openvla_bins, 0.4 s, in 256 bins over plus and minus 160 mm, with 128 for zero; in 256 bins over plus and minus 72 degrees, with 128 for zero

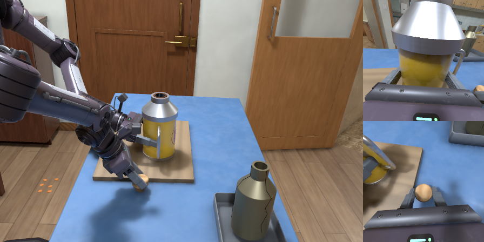R -117 163 925, 49 68 54, 29 45 -84, 44. L -71 46 1062, 95 30 -3, -17 44 -88, 102. Base. Camera 613, 5 -89 -46

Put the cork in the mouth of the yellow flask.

130 103 117 128 127 127 79 128 128 128 128 128 128 213 128 128 128
